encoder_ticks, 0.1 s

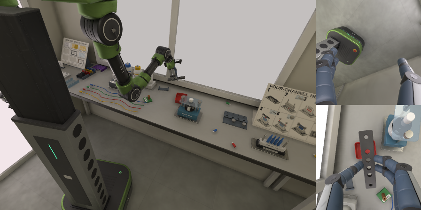R joints 26 12 108 -2 -73 148, 535 -505 1057, -2 -41 -91, -100 5 0, 20, tips 0 -18 144, 12 19 146, -12 19 146. L joints 80 -1 77 33 -66 122, 195 549 764, -4 -24 -97, 87 47 -15, 126, tips 0 75 145, 12 -74 147, -12 -74 147. Torso joints 744. Base. Camera -560 -560 1663, 77 13 -63, 19 -98 4
2344,2181,3272,2022,1214,3728,20,0,-18,144,12,19,146,-12,19,146,2959,2035,2926,2426,1297,3439,126,0,75,145,12,-74,147,-12,-74,147,744,0,0,2048

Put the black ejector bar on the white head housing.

2412,2155,3340,2028,1188,3675,5,0,1,136,12,4,141,-12,1,140,2959,2035,2926,2426,1297,3439,126,0,75,145,12,-74,147,-12,-74,147,744,0,0,2048
